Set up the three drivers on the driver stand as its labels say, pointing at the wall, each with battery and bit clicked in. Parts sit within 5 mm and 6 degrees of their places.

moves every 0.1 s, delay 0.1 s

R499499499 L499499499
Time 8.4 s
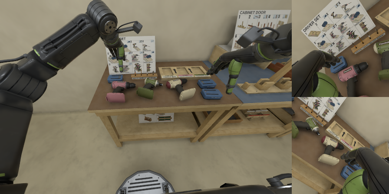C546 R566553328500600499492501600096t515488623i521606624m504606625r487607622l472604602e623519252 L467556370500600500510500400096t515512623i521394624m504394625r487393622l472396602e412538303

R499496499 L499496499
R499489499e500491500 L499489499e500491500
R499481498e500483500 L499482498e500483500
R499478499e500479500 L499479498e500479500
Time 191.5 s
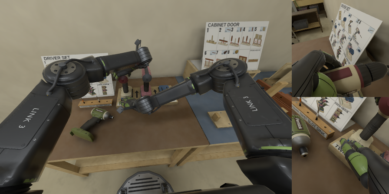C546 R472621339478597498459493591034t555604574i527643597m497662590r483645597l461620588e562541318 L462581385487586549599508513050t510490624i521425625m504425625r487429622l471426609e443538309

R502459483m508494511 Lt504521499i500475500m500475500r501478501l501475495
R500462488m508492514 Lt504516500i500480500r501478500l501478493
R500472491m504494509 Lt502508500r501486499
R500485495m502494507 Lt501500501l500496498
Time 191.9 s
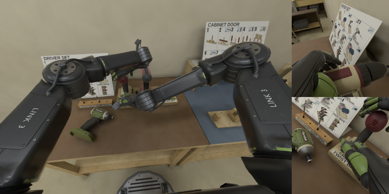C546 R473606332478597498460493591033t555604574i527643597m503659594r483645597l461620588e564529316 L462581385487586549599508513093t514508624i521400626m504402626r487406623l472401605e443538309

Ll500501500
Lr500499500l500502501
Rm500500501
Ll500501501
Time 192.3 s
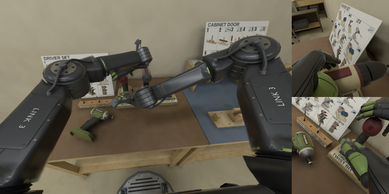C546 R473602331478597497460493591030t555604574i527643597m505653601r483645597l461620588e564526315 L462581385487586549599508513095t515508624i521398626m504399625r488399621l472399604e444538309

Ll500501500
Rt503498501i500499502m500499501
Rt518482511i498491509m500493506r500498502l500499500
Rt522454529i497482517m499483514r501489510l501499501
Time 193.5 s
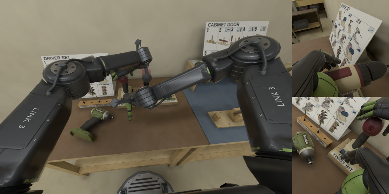C546 R473602331478597497460493591096t518489624i521606624m504607625r487608622l471603603e564526315 L462581385487586549599508513095t515508624i521398626m504399625r488398622l473401605e443538309

R516498500499508500500l500498501 L502483490
R525498500499513499500t499501501m501500500r500497500 L503475485
R532498500498516498500t500504501i500498500m500499500 L505470482500502500500e493478496
R535499500498518498500t500501500i500497500m500497500r500498500 L506470482499504500500e494471493
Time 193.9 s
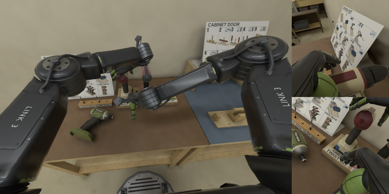C546 R480602332478598499471495595092t515495625i521601626m504601625r487601622l473596606e568526314 L463575382487586549599508513095t515508624i521398626m504399625r488399622l473401605e441534308

R536499501498518499500t500501500i500499500m500498500 L507474485498507499500e495472493
R536498501498518499500t500502500i500499500m500498500 L510481490496511498500
R535498501498518498500t500497499 L511486494495514498500
R535499501498519498500t500502500i500497500m500497500e514495493 L512489496495517498500
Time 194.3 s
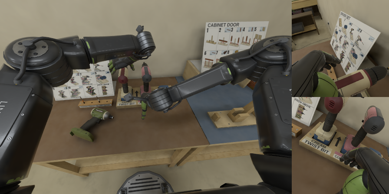C546 R495602333479598501497498600088t515497625i521599626m504599625r487599622l473597606e577525311 L467565376493587548600507502095t515508624i521398626m504399625r488399622l473401605e438524305

R535499501498519498500t500499500i500501500m500499500 L513490496495518497500
R535498501498518498500t500499499 L513490496495518497500
R535498501497518498500t500498499m500501500 L514490497495518497500
R535498500497518498500 L514491497495518497500
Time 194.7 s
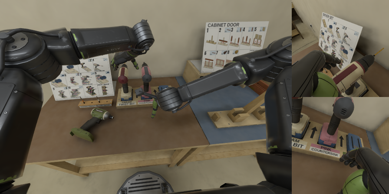C546 R513602334483598504528501596088t515496625i521599626m504598625r487599622l473597606e586524307 L474560374509591540596502472095t515508624i521398626m504399625r488399622l473401605e432520303

R535498501498518498500 L513491497495518497500
R536499501498518499500 L513491497495518497500
R535499501498518499500e516499489 L513490497495518497500
R535498501498519498500 L514490497495518497500
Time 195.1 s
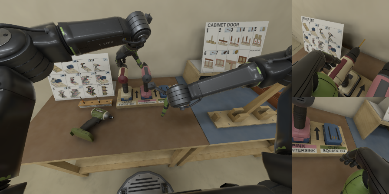C546 R527602334485599505550503586089t515495624i521599626m504598625r487599622l473597606e592524303 L480557373521593530587496451095t515508624i521398626m504399625r488399622l473401605e429519302

R535497501498519498500 L513490497495518497500
R535498501498518498500 L513491498495518497500
R535499501498518498500 L514491498495518497500
R535498501498518498500 L515491497495518497500
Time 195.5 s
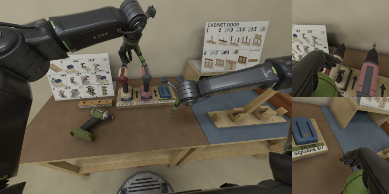C546 R543601335489599506572504569089t515495624i521599626m504598625r487599622l473597606e599524298 L487554372531594516570489430095t515508624i521398626m504399625r488399622l473401605e428519302

R535498501498518498500 L514491497496517497500
R535498501498519498500e512501489 L513491497496517497500
R535498501498519499500e512501488 L511492498496514497500
R535497502498518499500 L507495498497510498500
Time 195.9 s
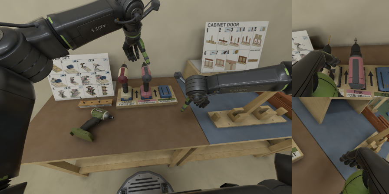C546 R560601336493600505590504543089t515495624i521599626m504598625r487599622l473597606e607526292 L494549370537593499546480414095t515508624i521398626m504399625r488399622l473401605e429520303

R535498501498518498500 L503497499499506499500
R535498501498518498500 L501498499
R535498501498518498500
R535498501498518498500
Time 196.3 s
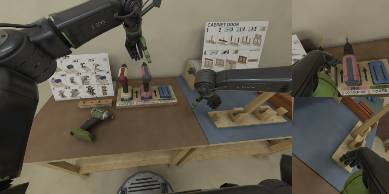C546 R574600337495600504598504520089t515495624i521599626m504598625r487599622l473597606e611528288 L496549370538592494539478411095t515508624i521398626m504399625r488399622l473401605e430520303

R535498501498519498500
R535498501498519499500e505502494
R534498501498518499500
R533497501499517498500
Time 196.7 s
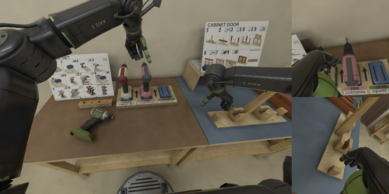C546 R590600338498600502600502492089t515495624i521599626m504598625r487599622l473597606e614530284 L496549370538592494540478411095t515508624i521398626m504399625r488399622l473401605e430520303

R528498501499514498500
R519498500499510499500
R510498499499506499500
hold
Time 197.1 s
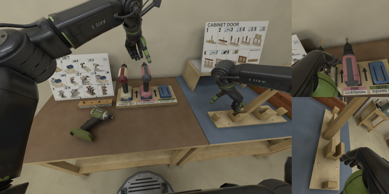C546 R602600338499600500596501472089t515495624i521599626m504598625r487599622l473597606e615531283 L496549370538592494540478411095t515508624i521398626m504399625r488399622l473401605e430520303

R500499499
hold
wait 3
R498498500
hold
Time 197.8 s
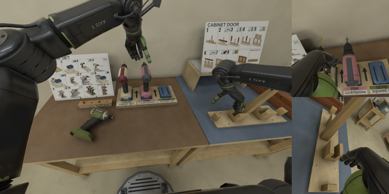C546 R603600338500600500595500470089t515495624i521599626m504598625r487599622l473597606e615531283 L496549370538592494540478411095t515508624i521398626m504399625r488399622l473401605e430520303

hold
hold
B500501500
B500506500
B500512500
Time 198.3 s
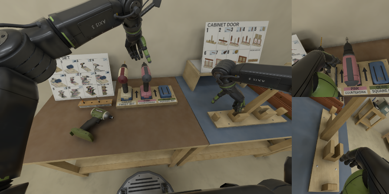C546 R603600339500600500595500470089t515495624i521599626m504598625r487599622l473597606e615531283 L496549370538592494540478411095t515508624i521398626m504399625r488399622l473401605e430520303

B500519500
B500525500
B500531500
B499537501
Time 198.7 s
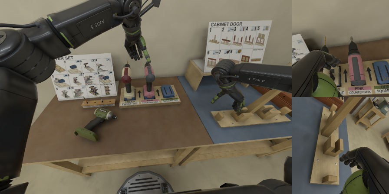C546 R602600339500600500595500470089t515495624i521599626m504598625r487599622l473597606e614531283 L495549370538592494540478411095t515508624i521398626m504399625r488399622l473401605e428520303

B499542501
B500547500
B500552500
B500557501
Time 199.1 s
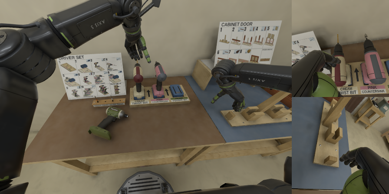C546 R602599339500600500595500470089t515495624i521599626m504598625r487599622l473597606e614531283 L495549370538592494540478411095t515508624i521398626m504399625r488399622l473401605e429520303

B499560501
B499564500
B500567500
B500569501
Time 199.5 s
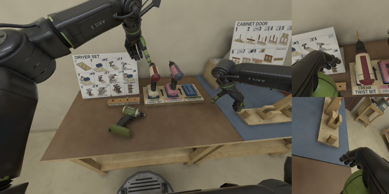C546 R602599339500600500595500470089t515495624i521599626m504598625r487599622l473597606e611531283 L495549370538592494540478411095t515508624i521398626m504399625r488399622l473401605e425520303

B500571501
B499573501
B499573500
B499573501
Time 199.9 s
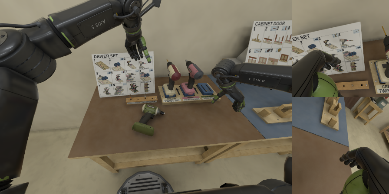C546 R603599339500600500595500470089t515495624i521599626m504598625r487599622l473597606e615531283 L496549370538592494540478411095t515508624i521398626m504399625r488399622l473401605e429520303

B500573501
B500572501
B500571500
B499569500
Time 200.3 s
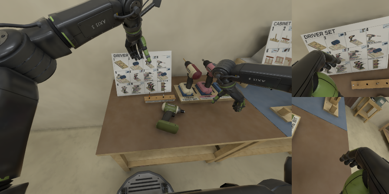C546 R603599339500600500595500470089t515495624i521599626m504598625r487599622l473597606e615531283 L496549370538592494540478411095t515508624i521398626m504399625r488399622l473401605e430520303

B499566500
B499563501
B500560501
B500556501
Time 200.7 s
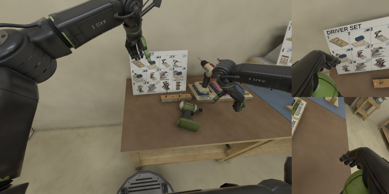C546 R603599339500600500595500470089t515495624i521599626m504598625r487599622l473597606e616531283 L496549370538592494540478411095t515508624i521398626m504399625r488399622l473401605e430520303

B500551500
B500546500
B500541500
B500536500
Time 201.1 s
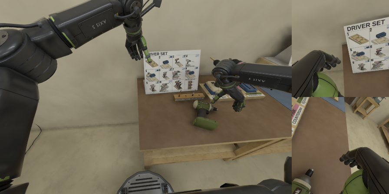C546 R603599339500600500595500470089t515495624i521599626m504598625r487599622l473597606e616531283 L496549370538592494540478411095t515508624i521398626m504399625r488399622l473401605e431520303

B500530500
B500523501
B499517501
B499511500
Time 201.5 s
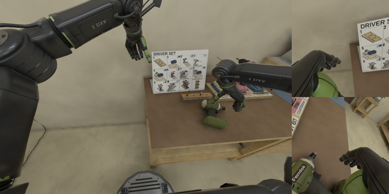C546 R603599339500600500595500470089t515495624i521599626m504598625r487599622l473597606e616531283 L496549370538592494540478411095t515508624i521398626m504399625r488399622l473401605e431520303

hold
hold
hold
hold
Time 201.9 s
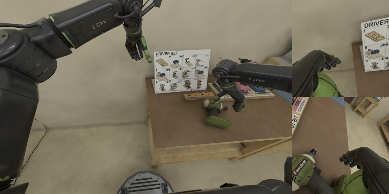C546 R603599339500600500595500470089t515495624i521599626m504598625r487599622l473597606e616531283 L496549370538592494540478411095t515508624i521398626m504399625r488399622l473401605e430520303

hold
hold
R497507499t500506500i500497499m500495500r500496500l500495502
R496519500
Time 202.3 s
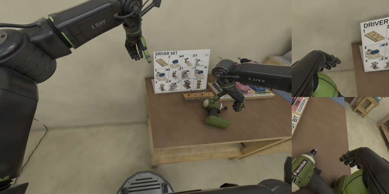C546 R603599339500600500595500470089t515495624i521599626m504598625r487599622l473597606e615531283 L496549370538592494540478411095t515508624i521398626m504399625r488399622l473401605e430520303

R494531501t500506500i500497499m500495500r500496500l500495502
R493537502t500506500i500495500m500495500r500496500l500494501 L500499499
R494537501t500506500i500494500m500495500r500496500l500496500e495519512
R497534500t500506500i500493500m500495500r500496500e497520509
